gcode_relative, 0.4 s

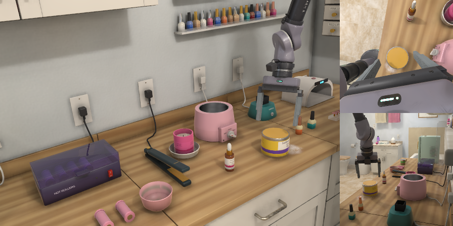R 222 -372 125, 26 12 -96, 41 -91 0, 110. Camera 1016 261 553, -48 -80 -36, -84 54 -8

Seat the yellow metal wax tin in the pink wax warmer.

G91 G1 X-0.1 Y-0.3 Z-39.2
